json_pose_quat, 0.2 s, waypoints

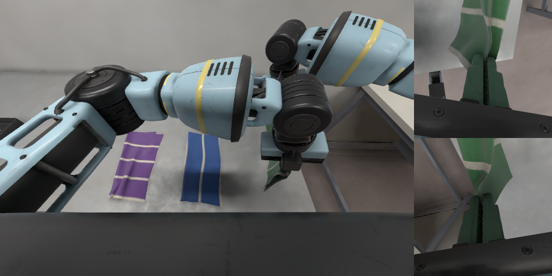R 549 -254 965, -5 -33 -94, 23 91 -33, 3. L 333 -203 965, -4 -32 -95, -24 -92 32, 3. Base. Head 0 55. Camera 181 0 1311, 57 0 -82, 0 -100 0
{"right": {"position": [0.549, -0.254, 0.965], "rotation": [0.003, -0.118, -0.978, 0.171], "gripper": 0.003}, "left": {"position": [0.333, -0.203, 0.965], "rotation": [0.165, 0.979, -0.120, -0.001], "gripper": 0.003}, "base": [0.000, 0.000, 0.000], "head": [-0.001, 0.960]}

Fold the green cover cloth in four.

{"right": {"position": [0.541, -0.259, 0.962], "rotation": [0.007, -0.062, -0.979, 0.194], "gripper": 0.004}, "left": {"position": [0.315, -0.231, 0.961], "rotation": [0.189, 0.980, -0.065, -0.001], "gripper": 0.000}, "head": [0.000, 0.959]}
